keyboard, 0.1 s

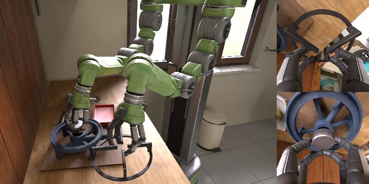R -250 468 617, -28 93 -23, 65 0 -76, 50, tips 18 -31 147, 18 35 147, -18 5 139, -18 -5 139. L -33 422 459, -18 95 -25, 81 -1 -59, 43, tips 17 28 146, 18 -30 147, -18 -31 147, -18 29 146. Base. Camera 582, 2 44 90, 100 -4 0

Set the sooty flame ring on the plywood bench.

R> a3 r6 w21 e3 x14 L> x15
